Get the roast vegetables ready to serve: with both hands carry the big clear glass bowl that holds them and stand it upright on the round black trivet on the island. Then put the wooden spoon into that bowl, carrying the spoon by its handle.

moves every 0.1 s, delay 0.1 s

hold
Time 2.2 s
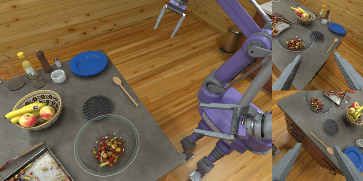C550 R530621439456579458412470536080e627612404 L549631325428552546533466588080e672610363

R496503495499501500500 L496503498500499500500
R493506492498502499500 L489508495499498500500
R495505495 L489508495499498500500
hold
R500500500
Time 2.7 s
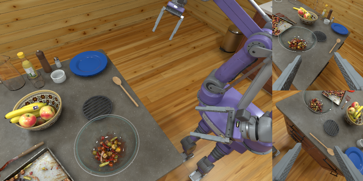C550 R528623437456579457412472538080e628612404 L545634324427552544531467589080e671610361

hold
L500500500
hold
hold
hold
R490504498498503500500 L494505497499499500500
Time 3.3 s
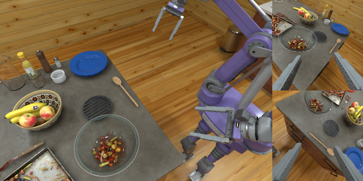C550 R528623437456579457412472538080e628612404 L545634324427552544531467589080e671610361

R479510494497505499500 L487511494498497499500
R467516487495507498500 L478516490498495499500
R460521482493509498500 L472520487498494500500
R458524477492510498500 L470523486497494500500
R460526474492510498500 L471524486497494499500
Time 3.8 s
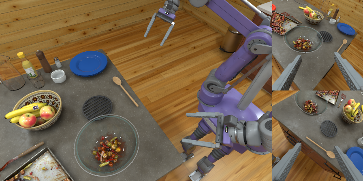C550 R515629432454577456416477549080e628611409 L537640320425554538525470592080e668609357

R463526471492510498500 L471524486496493499500
R464527469492511498500 L470523486496493499500
R466527468492511498500 L470523487497494500500
R468528467492510498495 L471524487497493500495
R469528466492510497500 L471524487497493499500
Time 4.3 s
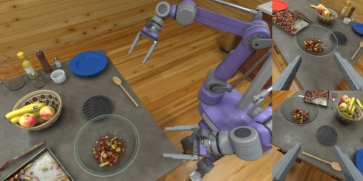C550 R495644416448573454426489566080e627609416 L521653312422556526514475596080e659608349

R470529465492510497491 L471524488497494499491
R471529465492510498500 L471524488497494499500
R472529465492510498495 L471524489497493500495
R474530465492510498500 L471525489497493500500
R474531465492511498496 L471525489497493499496
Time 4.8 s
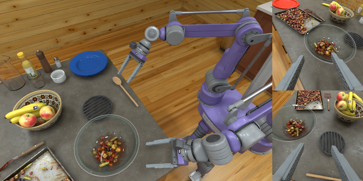C550 R479660397444569454440504580066e618608421 L505666306420558513501480598066e646610343

R474531465492511497500 L471525489496493499500
R474532466492510497500 L472526491496494499500
R474533468493508498500 L473527493497495499500
R476533471495507499500 L474526494498496500500
R480528478497504499500 L479521496499497500500
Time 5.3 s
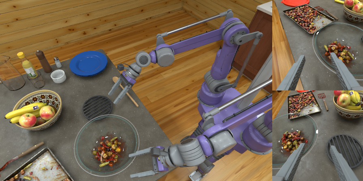C550 R465677378438565455456518588062e603609421 L489681301420560500490486599062e632614337

R486521486 L486515498
R493511493 L493508500
hold
L501499500
hold
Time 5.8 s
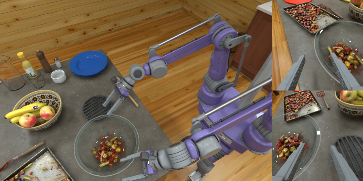C550 R458687371437564456459521589062e593612419 L482688299420560498487487598062e624617335

hold
hold
R496505497 L494504500
R491511493500500500496 L487510500500500500496
R484518488 L478517499
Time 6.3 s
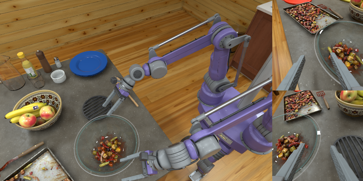C550 R458688370437564456459521589062e592612418 L481689299420560498487487598062e624618335

R479523484500500500492 L473521499500500500491
R478523484 L473521499
R481519487499500500497 L476518500500500500497
R487514490 L482514500
R491510493500500500500 L487510500
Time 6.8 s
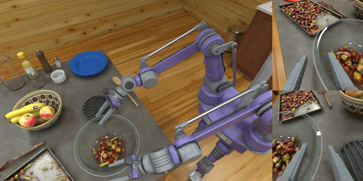C550 R447699363437564455459522589050e579618414 L468699299420560498488487598050e611626331

R495505496
L498501500
hold
R501500500500500500460 L501500500500500500460
R500500500500500500460 L500500500500500500460
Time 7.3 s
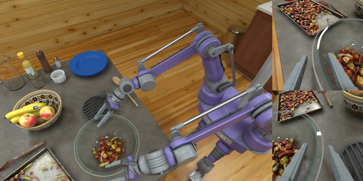C550 R446701361437564455459522589050e576620413 L465701299420560498488487598050e608629331

R500500500500500500460 L500500500500500500460
L500500500500500500466
R500500500500500500466
hold
hold
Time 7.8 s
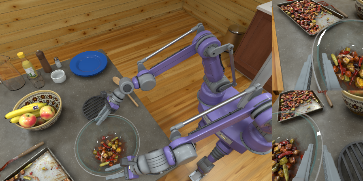C550 R446701361438564455459522588020e576620413 L465701299420560498487486598021e608629331

hold
hold
hold
R499493501 L501493500
R499485503 L500485502
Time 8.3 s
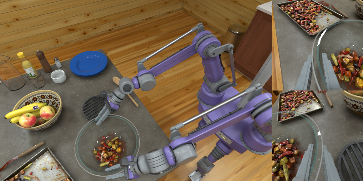C550 R446701361438564455459523588020e576620413 L465701299420560498486486598021e608629331

R497477512 L497477510
R497472522501502500500 L495472520498503500500
R494476535501504500500 L488476532498505500500
R492484545501506500500 L481484540498507500500
R490492549501507500500 L477491544498508500500
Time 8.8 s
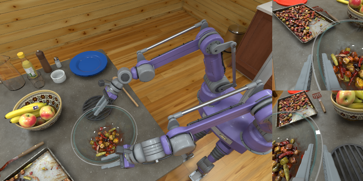C550 R443690372436564457462523590020e579617416 L460690309420560500490485598021e608627334

R490495550502507500500 L477495545498508500500
R492496550502507501500 L478496546498509500500
R493497550502507501500 L478497545498509500500
R492498549502507500500 L478498545498509500500
R492499548502507500500 L478499545498508500500
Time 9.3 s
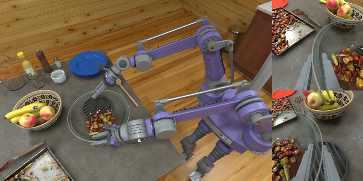C550 R438689398431563465474523594020e579617421 L446689334420560511502485599021e600634339

R492501548502507500500 L478500545498508500500
R492502547502506500500 L480501544498507500500
R490503544502504500500 L483503542498506500500
R490505539 L486505537
R492505529502501500500 L491505528
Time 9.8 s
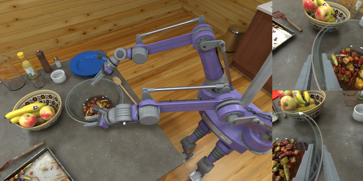C550 R432691422428563471483523596020e575619426 L434691357422560518511485598021e589647346

R495504519 L495503518
R499500510 L499500508
R501498503
hold
hold
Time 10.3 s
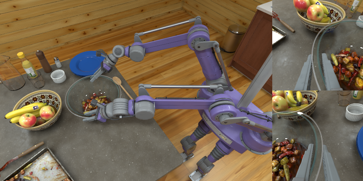C550 R429693429428563472483523596020e571621429 L432693364422560519512485598021e585652350

R501502501 L502501499
R501505501 L502505499
R502506501 L503506499
R502505500 L503504499
L503501499
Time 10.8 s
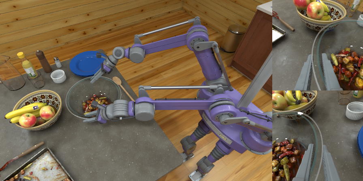C550 R429696429428563472483523596020e571622429 L432696364422560519512485598021e585652349

hold
hold
R500501501502500500530 L501501499498502501530
hold
hold
L500500500
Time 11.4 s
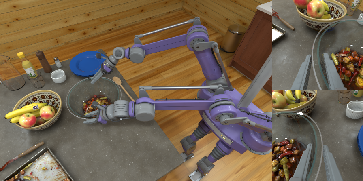C550 R430696430428564472483523596033e570622429 L432696364422560519513486598036e585653349

hold
hold
R501499500 L501498500
R506494502 L508493498
R513488505 L517486496
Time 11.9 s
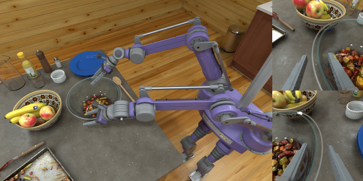C550 R430696430428564473483522596050e570622429 L433696364422560519514487598051e585652349

R523480509 L528476495500502500500
R529474513500500500516 L536469495499504500500
R532471517 L542469497499509501500
R532472520500500500530 L545473502498514501500
R532475522 L549480506498516501500
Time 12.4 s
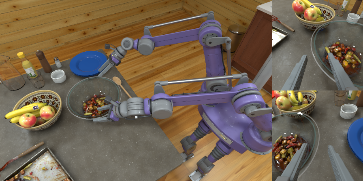C550 R444684437428564473483522596058e583615428 L451682362424559526523488597051e599633346

R532476524 L551487509498516501500
R531479527 L552495513498516501500
R528482527 L552500517498516501500
R521487523 L549506522498516501500
R515493517 L545511527498517501500
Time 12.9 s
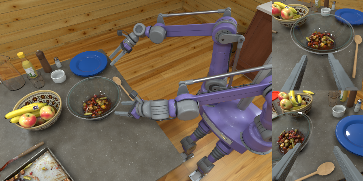C550 R460672450428564473483522596080e597610426 L479678369432559545551493586051e620618344

R507497508 L540518532498517501500
L534523536499516501500
R499500500 L527528538498516501500
L520533538498516501500
L512537536498515501500
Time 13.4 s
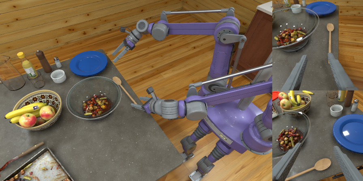C550 R463671454428564473483522596080e599610426 L497690387446559561574498567051e627615345

L504539532499512501500
L499533523499507500500
L497525514
L498513506
hold
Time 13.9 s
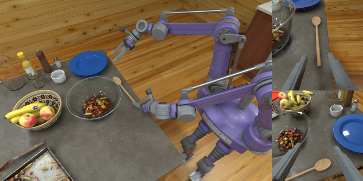C550 R463671454428564473483522596080e599610426 L499707401455559567583500556051e616620348

L500500500
hold
L499501501
L496507505
L493515510501500500490
L490522515
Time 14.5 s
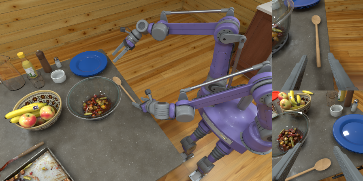C550 R463671454428564473483522596080e599610426 L498709402455559567583500556051e614622349

L488524516500500500487
L490520514
L494514510
L497508504
L499502501
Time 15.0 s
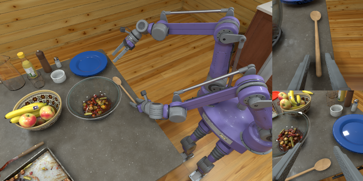C550 R463671454428564473483522596080e599610426 L493719409455559567583500556037e605628352

L500500500
L500500500500500500464
hold
hold
hold
hold
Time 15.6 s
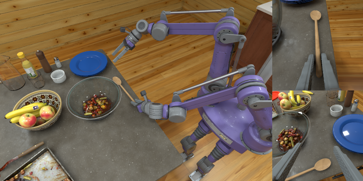C550 R463671454428564473483522596080e599610426 L493720409455559567583500556012e604629352

hold
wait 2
L500490500
L500478500
L500465500
L499454498500499501500
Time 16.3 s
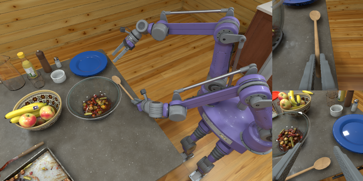C550 R463671454428564473483522596080e599610426 L493715409455559567583500556011e607627352

L497448496500494501500
L494447494501488500500
L491448490500484500500
L489452485499483499500
L486461481496484496500
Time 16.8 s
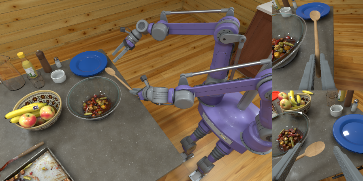C550 R463671454428564473483522596080e599610426 L490688406446560559574500568011e620618351

L484472477493485492500
L482482473492486490500
L481490470493487489500
L479499467493488488500
L478507466493490488500
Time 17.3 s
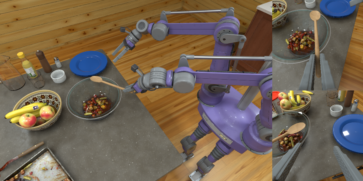C550 R463671454428564473483522596080e599610426 L482674393443574535552499585011e619618351

L482513472494494489500
L488514480495498491500
L494509489
hold
hold
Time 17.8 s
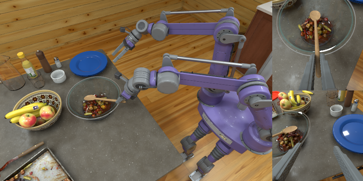C550 R463671454428564473483522596080e599610426 L474679380455586522544500590011e605628352

hold
hold
hold
L498507501
L497513502
L496514502
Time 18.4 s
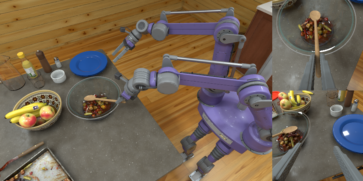C550 R463671454428564473483522596080e599610426 L473681380454586522544500590011e605628352

L497511501500500500523
L499507500
L500502500
hold
hold
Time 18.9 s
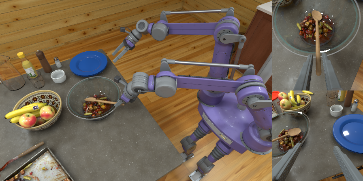C550 R463671454428564473483522596080e599610426 L472685380454586522544500590029e604629353

hold
hold
hold
L505492498
L511482495500500500527
L519472490
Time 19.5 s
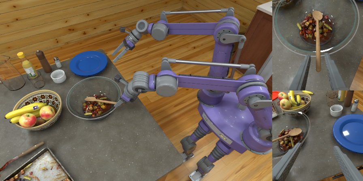C550 R463671454428564473483522596080e599610426 L474683380454586522544500590034e605628352

L526466487500500500540
L531465485500500500535
L531468484
L526475487
L519484491
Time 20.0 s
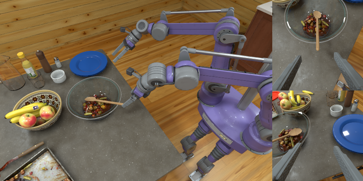C550 R463671454428564473483522596080e599610426 L488666373454586522544500590080e619619349

L510492495
hold
hold
hold
hold
